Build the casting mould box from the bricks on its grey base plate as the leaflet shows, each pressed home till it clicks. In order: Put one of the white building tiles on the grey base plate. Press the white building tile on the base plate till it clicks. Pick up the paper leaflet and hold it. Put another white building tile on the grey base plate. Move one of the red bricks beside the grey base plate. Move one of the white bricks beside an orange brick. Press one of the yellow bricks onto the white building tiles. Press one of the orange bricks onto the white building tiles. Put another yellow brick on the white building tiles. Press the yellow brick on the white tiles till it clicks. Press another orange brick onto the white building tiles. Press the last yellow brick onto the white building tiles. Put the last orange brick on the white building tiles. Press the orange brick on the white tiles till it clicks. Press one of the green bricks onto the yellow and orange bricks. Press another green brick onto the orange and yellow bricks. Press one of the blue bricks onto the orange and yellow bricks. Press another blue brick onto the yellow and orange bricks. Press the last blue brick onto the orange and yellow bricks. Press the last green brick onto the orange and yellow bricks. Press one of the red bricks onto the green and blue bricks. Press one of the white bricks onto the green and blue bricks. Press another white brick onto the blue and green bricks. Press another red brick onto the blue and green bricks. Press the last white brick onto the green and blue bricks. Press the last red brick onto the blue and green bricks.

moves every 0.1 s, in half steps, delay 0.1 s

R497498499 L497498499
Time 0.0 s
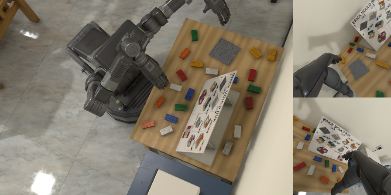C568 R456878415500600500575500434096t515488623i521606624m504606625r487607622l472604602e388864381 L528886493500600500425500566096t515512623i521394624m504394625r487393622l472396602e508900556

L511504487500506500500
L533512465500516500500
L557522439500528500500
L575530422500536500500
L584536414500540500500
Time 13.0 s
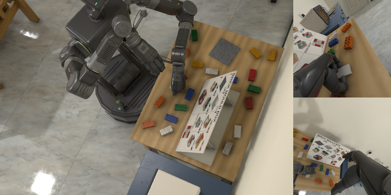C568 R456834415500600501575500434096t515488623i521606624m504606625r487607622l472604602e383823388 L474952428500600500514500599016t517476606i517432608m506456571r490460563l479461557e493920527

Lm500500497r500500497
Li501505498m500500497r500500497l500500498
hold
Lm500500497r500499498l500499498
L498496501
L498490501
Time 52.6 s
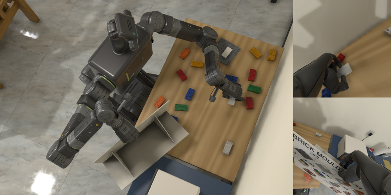C568 R430866347495599516567516428000t514538624i522550624m506549624r490543556l478541551e356852323 L546940410500600500406500535016t517475606i517432608m507455565r490458558l479459552e517922492

L489500632500518502500
L491500630500518502500
R500496502 L491500630502516500500
L490500622502514500500
L490498614502514500500
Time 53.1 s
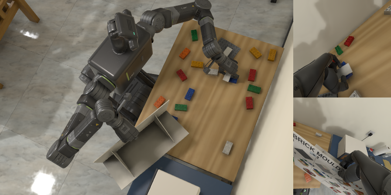C568 R430866347495599516567515428000t514538624i522550624m506549624r490543556l478541551e356852323 L543941443500600500412500548016t517475606i517432608m507455565r490458558l479459552e510908532

L491498596500512502500
L494498578500510502500
L495498560500510500500e492294533
L496498556500510500500e491302503
L496500568500508500500
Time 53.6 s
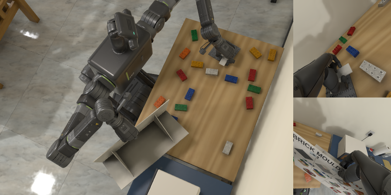C568 R430866348495599516567515428000t514538624i522550624m506549624r490543556l478541551e356852323 L541941462501600500418500557016t517475606i517432608m507455565r490458558l479459552e505863548

L494506592500510502500
L493514596500512502500
L494524566
L495528528500504500500
L499520506
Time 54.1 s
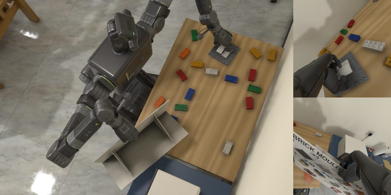C568 R430866348495599516567515428000t514538624i522550624m506549624r490543556l478541551e356853323 L539945480500600500422500562016t517475606i517432608m507455565r490458558l479459552e497845549

hold
hold
hold
hold
hold
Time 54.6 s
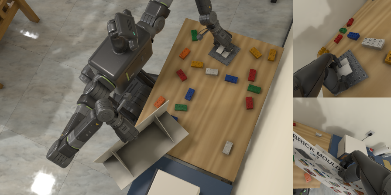C568 R430866348495599516567515428000t514538624i522550624m506549624r490543556l478541551e356853323 L539946480500600500422500563016t517475606i517432608m507455565r490458558l479459552e497846549

L500498498
L501498496
hold
hold
hold
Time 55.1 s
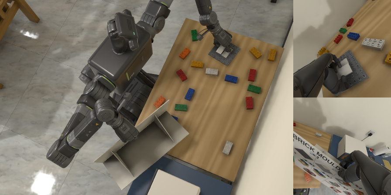C568 R430866348495599516567515428000t514538624i522550624m506549624r490543556l478541551e356853323 L539946480500600500422500563016t517475606i517432608m507455565r490458558l479459552e497846549

L502504500500496500500
L504508503500494500500
L504510501
L502510500
L500510500
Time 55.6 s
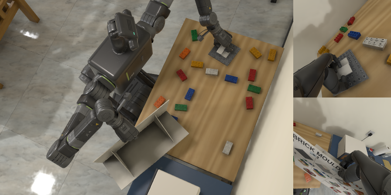C568 R430866348495599516567515428000t514538624i522550624m506549624r490543556l478541551e356853323 L539948480500600500420500560016t517475606i517432608m507455565r490458558l479459552e498848550

L500506500
hold
hold
Lt500499499i500502499
L500498500t501500500i500501500
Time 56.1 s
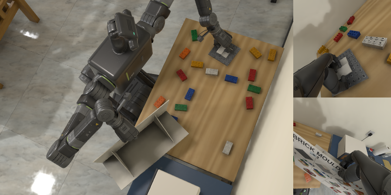C568 R430866347495599516567515428000t514538624i522550624m506549624r490543556l478541551e356853323 L540949480500600500420500561016t517475606i517432607m507455565r490458558l479459552e498849550

Lt500501500i500499500
Lt500502500i500498500
Lt499503500i499497500
L500496500t499504500i499496500m500500501r500500501l500500501
L500490498i499496500m500501505r500500503l500501504
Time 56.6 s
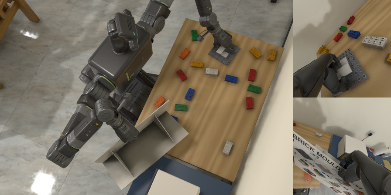C568 R430866348495599516567515428000t514538624i522550624m506549624r490543556l478541551e356853323 L539949480500600500420500560021t517478606i517429607m507455565r490458558l479459552e498849550

L504484499t500502500m500501505r500500503
L520480502m500500506r500500504l500501504
L534480504m500500505l501501503
L528486503
L512494500r500500502l500500502
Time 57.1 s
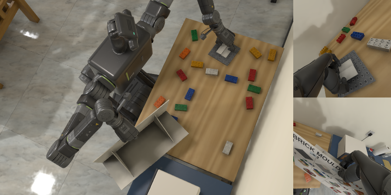C568 R430866347495599516567515428000t514538624i522550624m506549624r490543556l478541551e356852323 L544945481500600500420500560024t517480606i516426608m507456573r490458563l479461558e498844548

hold
Ll500500501
Lm500500501r500501501
L490500498t501494500i501505500r500501502
L470502497t501488500i501511500
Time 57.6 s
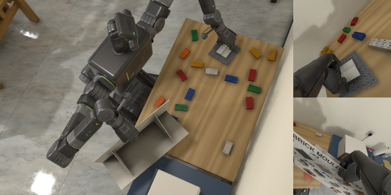C568 R430866348495599516567515428000t514538624i522550624m506549624r490543556l478541551e356853323 L544945481500600500420500561022t517479607i517427608m507456574r490459565l479461560e498844548

L466504496t501489500i502512500
L480504498t500492500i501507500
L494506501i501505500
L500506500t500497500i500503500
L502506498t500503498i501505498m500500499r500500499
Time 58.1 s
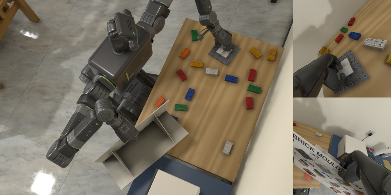C568 R430866348495599516567515428000t514538624i522550624m506549624r490543556l478541551e356853323 L539946480500600500420500561003t517466607i518440608m507456574r490460566l479461560e497846550

L500504500t500503500i500501500m499500500r499500500
L500506500t500499500
L500508500t501493498i501505498m500500499r500500499l500500499
L500514500t500499500i500499500m501500500r501500500l501500500
L500516500t500499499i500501499l501500500
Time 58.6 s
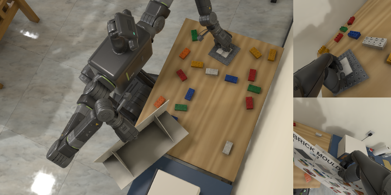C568 R430866348495599516567515428000t514538624i522550624m506549624r490543556l478541551e356853323 L539948480500600500420500561000t518464605i519445606m506456574r490460566l479461559e498849550

L500516498t500501501i499496502m500500501r500500501l500500501
L500522500
L500526500500500502500t500501503i498495504
L500526500i498495505
L500526500t500501504i498494506
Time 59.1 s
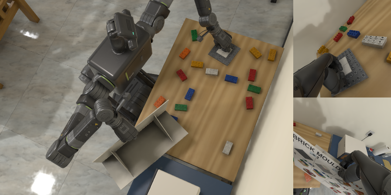C568 R429866348495599516567515428000t514538624i522550624m506549624r490543556l478541551e356852323 L539950480501600499421501561000t517464604i519444605m506456574r490460566l479461560e498851550

Lt500502504i498493506
Lt500502505i498492507
hold
L500520500i497491507
L500508500t500503506i497490508
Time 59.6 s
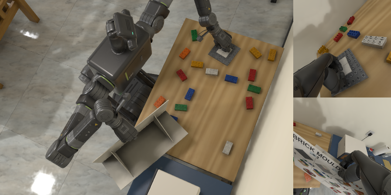C568 R429866347495599516567515428000t514538624i522550624m506549624r490543556l478541551e356853323 L539949480501600499421501561000t517463605i519444606m506456574r490460566l479461560e498851550

L502502500i497489507
L502504500t501504504
Li498492505
Li498493504
Lt501503501i498494503
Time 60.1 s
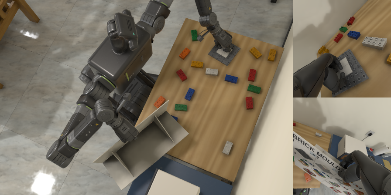C568 R430866347495599516567515428000t514538624i522550624m506549624r490543556l478541551e356853323 L539948480500600499421501561002t517465608i518439610m506456574r490460566l479461560e498849550

L500506500t501505501i498493503
L500490500t501507501i498492502
L500474498t500506500i498492502
L503464496t500501498i500497499
L500464498t499498498i501505497
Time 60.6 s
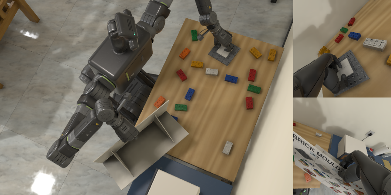C568 R430866348495599516567515428000t514538624i522550624m506549624r490543556l478541551e356853323 L540944480500600500420500561012t518471608i517431611m506456574r490460566l479461560e496845549

L498476500t499497498i501506497
Li501505498
hold
hold
hold
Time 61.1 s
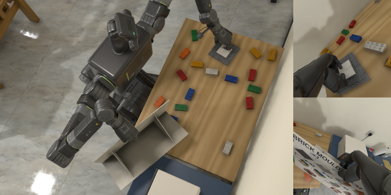C568 R430866348495599516567515428000t514538624i522550624m506549624r490543556l478541551e356852323 L539941480500600500420500561006t517468606i518438608m506456574r490460566l479461560e495841548

hold
Lt501503504i499496506m500500504
Lt501515514i499484515m499497521
Lt502531518i501469516m497475542
Lt499534512i503465508m499452542
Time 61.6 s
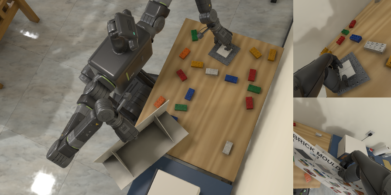C568 R430866348495599516567515428000t514538624i522550624m506549624r490543556l478541551e356852323 L539941480500600500420500561033t519484621i517419624m505452600r490460566l479461560e495841548

Lt498526503i506476501m500444526
Lt497514498i506489498m502467507
Lt498507498m502482500
hold
hold
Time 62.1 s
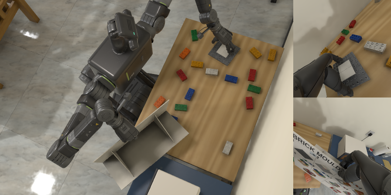C568 R430866348495599516567515428000t514538624i522550624m506549624r490543556l478541551e356852323 L539941480500600500420500561096t516511623i524398626m506395625r490460566l479461560e495841548

hold
L502500498
L505500497
L509500494498498498500e501518508
L512500488496496497500e499532516
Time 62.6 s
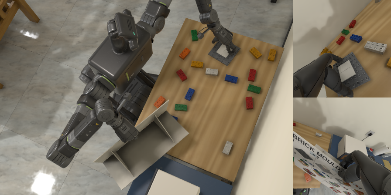C568 R430866347495599516567515428000t514538624i522550624m506549624r490543556l478541551e356853323 L540942479500600499420501560096t515512623i524398626m506394625r490460566l479461560e496843549

L516500480494494497500e503546517
L519500473494494499500e507554516
L521500463494496499500e509566518
L520500455494498499500e514576511
L518498442494502501500e522578504
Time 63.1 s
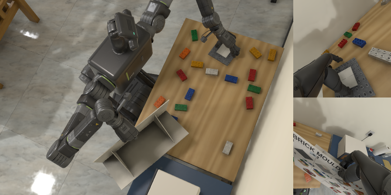C568 R430866348495599516567515428000t514538624i522550624m506549624r490543556l478541551e356853323 L545942472502600494418505557096t515512623i524398626m506394625r490460566l479461560e498858553

L515494429493506503500e533580488
L508488420495510503500e539576476
L501484413497514504500e544574469
L496476408500520502500e548566456
L491468403500524500500e553552444
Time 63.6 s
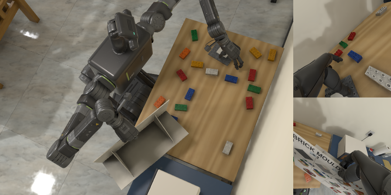C568 R430866348495599516567515428000t514538624i522550624m506549624r490543556l478541551e356852323 L547939451498600491424504565096t515512623i524398626m506394625r490460566l479461560e508877546

L486462406502528500500e554534436
L481458411504530499500e552522434
L477456423507528497500e546514437
L475458433507526497500e541504440
Re497494504 L477460445507524497500
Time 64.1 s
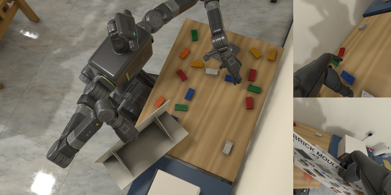C568 R430866347495599516567515428000t514538624i522550624m506549624r490543556l478541551e356852323 L542929430497600496442502582096t515512623i524398626m506394625r490460566l479461560e521883530

L481466458507522495500
L485472469505516495500
L489482482503510496500
L493490493
hold
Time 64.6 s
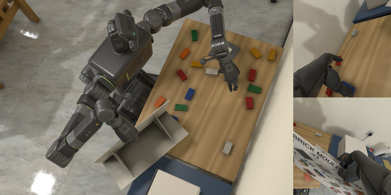C568 R430866347495599516567515428000t514538624i522550624m506549624r490543556l478541551e355852323 L539923423500600500453500588096t515512623i524398626m506394625r490460566l479461560e525882523

hold
hold
hold
hold
hold
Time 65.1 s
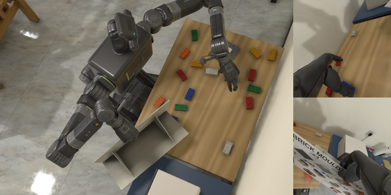C568 R430866347495599516567515428000t514538624i522550624m506549624r490543556l478541551e355852323 L539923423500600500453500588096t515512623i524398626m506394625r490460566l479461560e525882523

hold
hold
L516508489500482500500t500492502i500499500m500503501
L535518472500462500500t500487502i500505500m500509501e518508458
L553528455500442500500t500484501i500509500m500512500
